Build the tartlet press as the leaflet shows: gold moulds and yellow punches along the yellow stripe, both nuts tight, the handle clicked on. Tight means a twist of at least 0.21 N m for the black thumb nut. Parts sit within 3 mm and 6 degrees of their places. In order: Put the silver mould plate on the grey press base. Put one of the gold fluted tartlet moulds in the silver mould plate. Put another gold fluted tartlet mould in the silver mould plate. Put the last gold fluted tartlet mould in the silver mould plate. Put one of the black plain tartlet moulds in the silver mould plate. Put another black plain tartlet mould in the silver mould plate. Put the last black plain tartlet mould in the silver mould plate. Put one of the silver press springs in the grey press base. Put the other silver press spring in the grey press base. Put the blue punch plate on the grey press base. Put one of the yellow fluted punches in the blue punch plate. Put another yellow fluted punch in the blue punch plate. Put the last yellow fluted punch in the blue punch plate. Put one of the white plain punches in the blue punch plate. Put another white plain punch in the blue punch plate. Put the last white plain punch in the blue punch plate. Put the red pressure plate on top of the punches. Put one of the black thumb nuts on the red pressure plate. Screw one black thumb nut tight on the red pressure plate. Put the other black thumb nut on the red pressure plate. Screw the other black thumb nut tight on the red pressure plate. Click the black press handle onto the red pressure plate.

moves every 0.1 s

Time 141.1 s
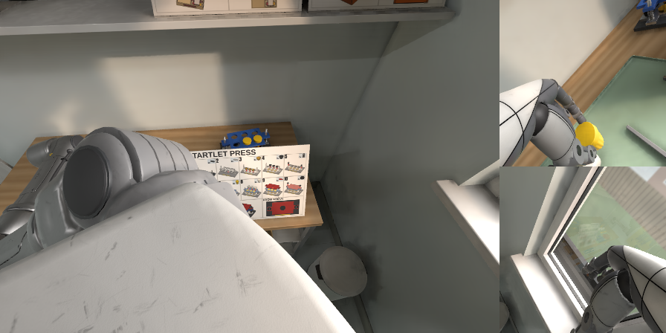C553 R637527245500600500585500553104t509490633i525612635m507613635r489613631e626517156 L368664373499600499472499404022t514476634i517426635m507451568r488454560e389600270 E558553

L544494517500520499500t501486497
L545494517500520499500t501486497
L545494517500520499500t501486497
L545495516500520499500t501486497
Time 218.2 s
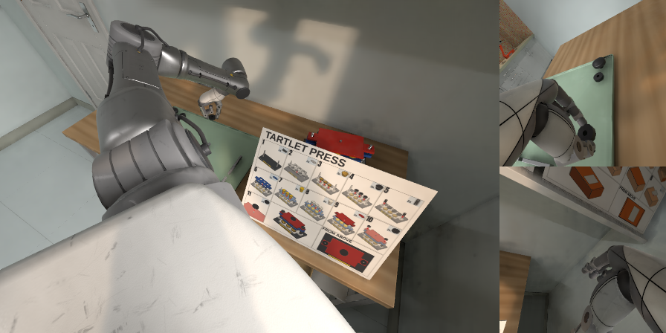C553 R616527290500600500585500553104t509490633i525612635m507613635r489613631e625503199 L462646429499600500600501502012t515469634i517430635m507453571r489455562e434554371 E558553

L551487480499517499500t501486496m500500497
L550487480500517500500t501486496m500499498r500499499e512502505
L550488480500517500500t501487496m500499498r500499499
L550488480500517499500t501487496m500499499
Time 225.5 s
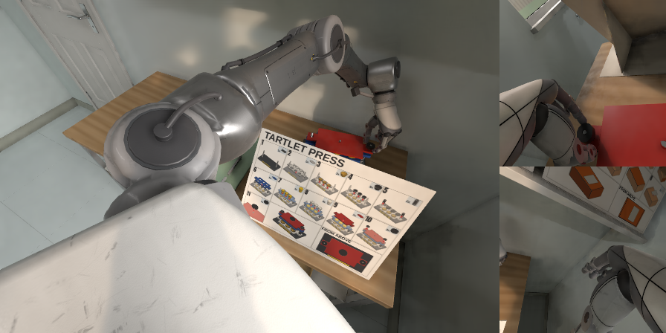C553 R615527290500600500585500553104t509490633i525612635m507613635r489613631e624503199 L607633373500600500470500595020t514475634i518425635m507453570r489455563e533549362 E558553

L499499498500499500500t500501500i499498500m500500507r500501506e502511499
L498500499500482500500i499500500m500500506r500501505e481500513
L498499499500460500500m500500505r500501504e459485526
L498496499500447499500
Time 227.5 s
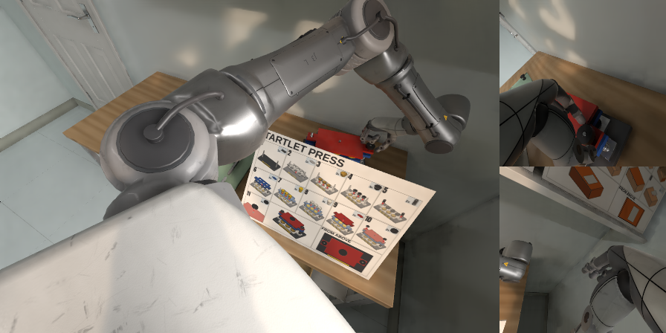C553 R615528290500600500585500553104t509490633i525612635m507613635r489613631e624503200 L607633374501600500573499432021t514476634i516423635m507453580r489456571e546539351 E558553

L498500498500445501500t501495500i500504500
L498499498500462501500
Lt501496500i500504500
L498498498500515501500i500504500
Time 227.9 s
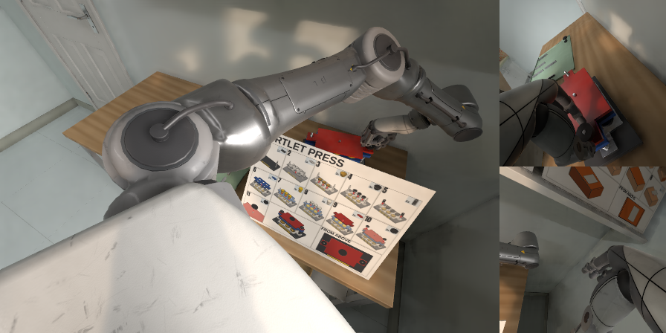C553 R615528290500600500585500553104t509490633i525612635m507613635r489613631e624503199 L607634373500600500595500467014t515470634i516427635m507453580r489456571e552549343 E558553

Re501503501 L498498499500540500500t499500500i500501500e487477516
L498498499500553500500t500492498i501508498m500500498r500500499
L498499499500556500500t501482495i502518495m500500496r500500497
L498499500500557500500t502475492i503523492e472475524
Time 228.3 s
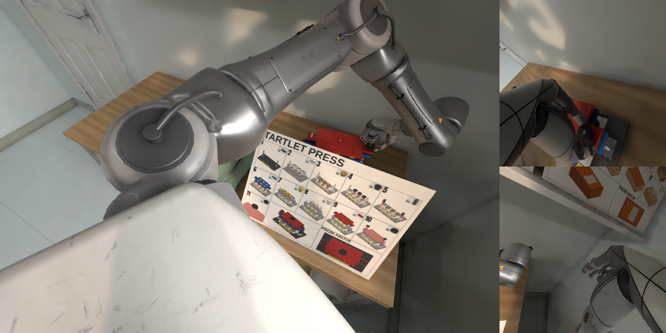C553 R615527290500600500585500553104t509490633i525612635m507613635r489613631e624503200 L607633374499600500546500411011t515469634i516429635m507453577r489456569e544538353 E558553

L498499500500557499500t502476492m500500497r500500497
L498498499500556499500t502476492m500500497r500500497
L499498499499556499500t502478493i503520494m500500497r500500497e462490526
L499499500499556499500t501479494i503519494m500500497r500499497
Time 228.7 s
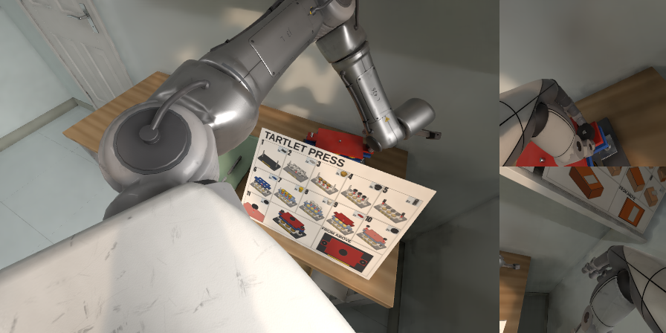C553 R615527290500600500585500553104t509490633i525612635m507613635r489613631e624503199 L607633373499600500466500406011t515468634i516430635m507453574r489456565e530530363 E558553

L499499499499556499500t501481494i503518494m500500497r500499497e455506527
L499499500499556499500t501483495i503516495m500500497r500499497
L499499500499557499500t501485496i503515496m500500497r500499497
L499499500499557499500t501485496m500499497
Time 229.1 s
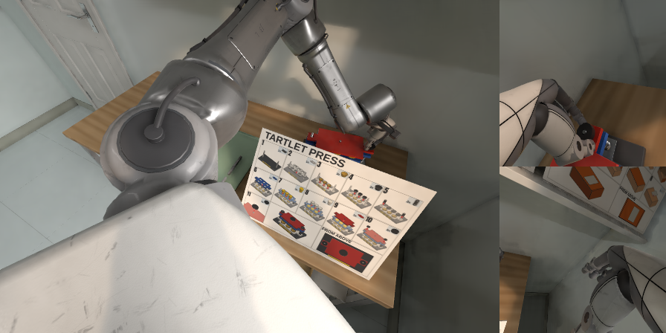C553 R615527290500600500585500553104t509490633i525612635m507613635r489613631e625503199 L607634373499600501408499460011t516468634i517429635m507453570r489454561e514531372 E558553

L500499500499557499500t501486496r500499498
L500499499499556499500t501486496i502515496e520489489
L501498499499556499500t501486496i502514496e528503488
L501498499499556500500t501486496i501513496e526525492
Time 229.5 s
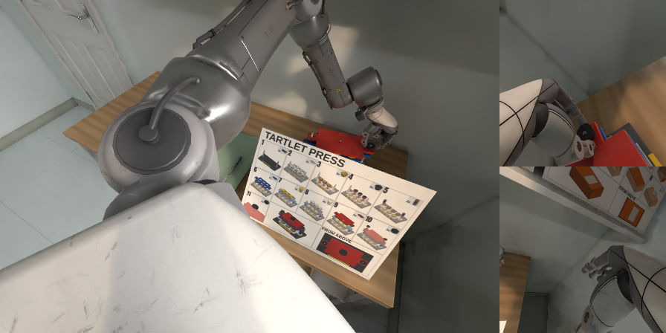C553 R615527290500600500585500553104t509490633i525612635m507613635r489613631e625503199 L608634373501600501408500540012t515469634i517430635m507452568r489454560e518528370 E558553

L500498499499557500500t501486496i501511497e526546494
L499498499499556501500t501485496e529558490
L499499500499553501500t501487497i501509498e538567480
L499499499499537501500t500494499i500505499
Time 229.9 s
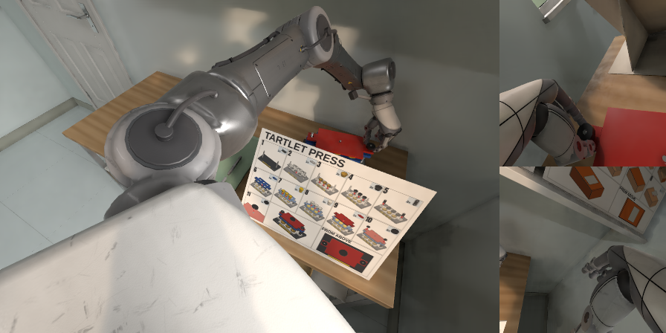C553 R615527290500600500585500553104t509490633i525612635m507613635r489613631e624503199 L607634373501600500463500593012t515469634i516429635m507452568r489454560e528547366 E558553

L499499498500516501500t500501500i500501499
Lt500502500
L499499499500500501500i501500500
Lt500501500
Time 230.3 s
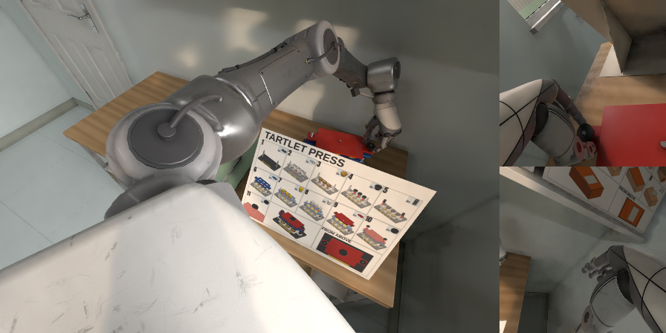C553 R615527290500600500585500553104t509490633i525612635m507613635r489613631e624503199 L607634373500600500470500595015t515471634i516428635m507452568r489454560e532552363 E558553

Lt499502500i500499500
Lt499504500i500497500
Li500496500
Lt500503500i500498500m500500502r500501502
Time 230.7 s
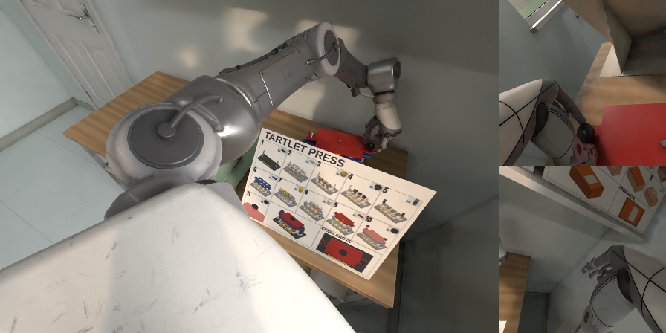C553 R615527290500600500585500553104t509490633i525612635m507613635r489613631e624503199 L607634373500600500470500595021t514475634i517424635m507452568r489454560e532552363 E558553

Li500499500m500501506r500501505
Li500499500m499502508r500503507
Lm499501508r500502507
Lr500501506
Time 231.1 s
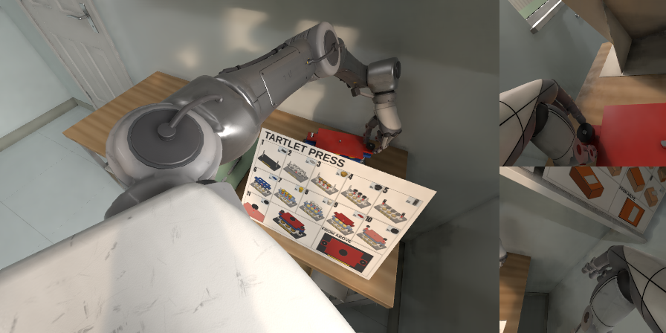C553 R615527290500600500585500553104t509490633i525612635m507613635r489613631e624503199 L607634373500600500470500595021t514476634i517423635m507454578r489457568e532552363 E558553

hold
Lm500499502
L498497498r500500501
Le500508498
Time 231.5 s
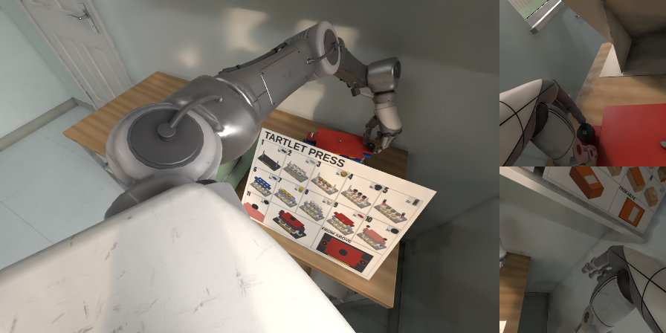C553 R615527290500600500585500553104t509490633i525612635m507613635r489613631e624503199 L607634373500600500470500595022t514476634i517423635m507453580r489457571e532552363 E558553

L499497499500484500500
L499499499500462500500
L498497499500449499500
L497496498500445499500
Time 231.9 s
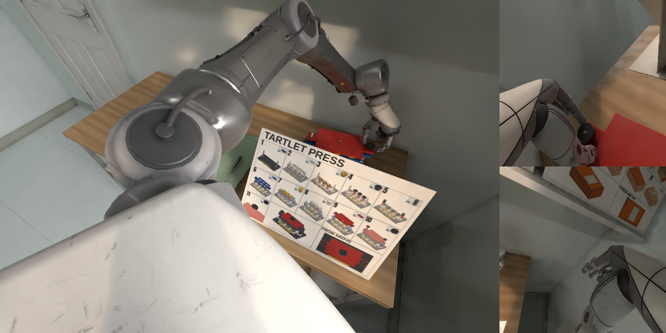C553 R615527290500600500585500553104t509490633i525612635m507613635r489613631e624503199 L607633373499600500425499566022t514476634i517423635m507453580r489457571e520544370 E558553

L498497498500445499500
L500498498501445499500
L501499497500445499500
L501498497500445499500
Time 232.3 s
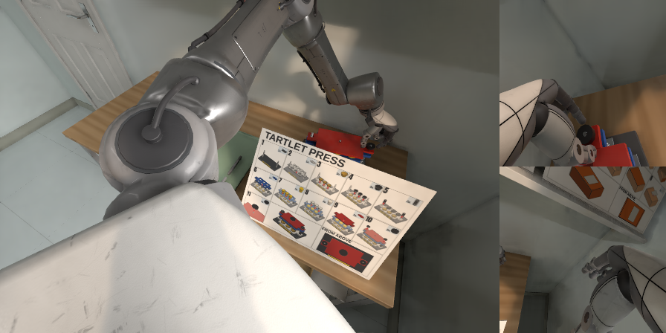C553 R615527290500600500585500553104t509490633i525612635m507613635r489613631e625503199 L608633373500600498400500492022t514476634i517423635m507453580r489457571e514529371 E558553

L500498499501444499500e540460470
L499497501502444500500e541472469
L496499502502444501500e535491476
L497500500502444502500e527511486
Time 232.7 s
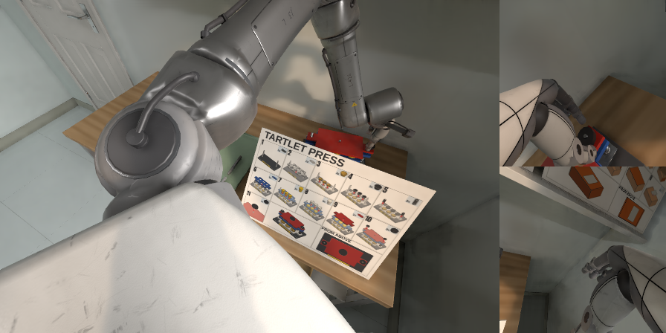C553 R615527290500600500585500553104t509490633i525612635m507613635r489613631e624503200 L608632374502600498429500430022t514476634i517423635m507453580r489457571e527517362 E558553

L497501499502445502500e521530495
L496502498501445503500e519539497
L496501498501445502500e527534488
L497500498501445502500e536526477
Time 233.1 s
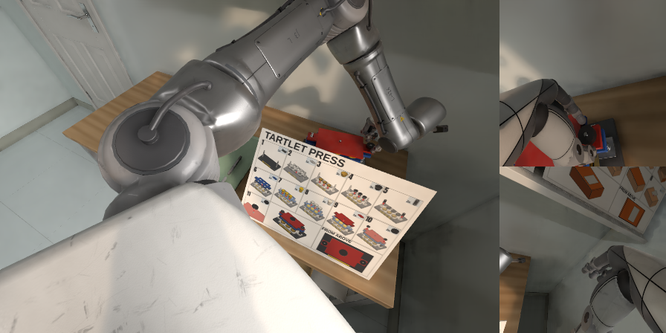C553 R615527290500600500585500553104t509490633i525612635m507613635r489613631e624503199 L607633374502600499511499401022t514476634i517423635m507453580r489457571e534529360 E558553

L499499497501444502500
L499499497500444502500t500499500
L499500498500445502500t501496500i500503500
L499500498500446502500t501495500i500504500e532537467
